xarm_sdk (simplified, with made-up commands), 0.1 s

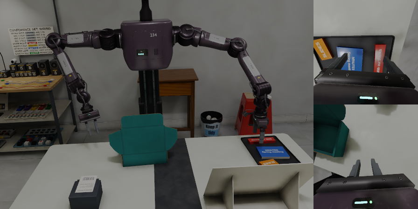R 288 -337 146, 33 20 -92, 35 -93 -8, 32. L 342 593 81, 0 0 -100, -99 12 0, 110. Base. Camera 1623 -40 846, -92 5 -38, 7 100 -4
right.set_servo_cartesian([288.0, -336.5, 146.4, -175.0, -22.4, 18.5])
right.set_gripper_position(246)
left.set_servo_cartesian([341.8, 593.2, 81.3, -179.8, 0.2, -97.1])
left.set_gripper_position(850)
base.move(0.0, 0.0, 0.0)

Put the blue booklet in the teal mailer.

right.set_servo_cartesian([288.6, -335.0, 146.8, -175.2, -22.3, 18.5])
left.set_servo_cartesian([342.3, 594.8, 79.9, -179.9, 0.1, -97.1])
base.move(36.9, 33.6, 0.0)
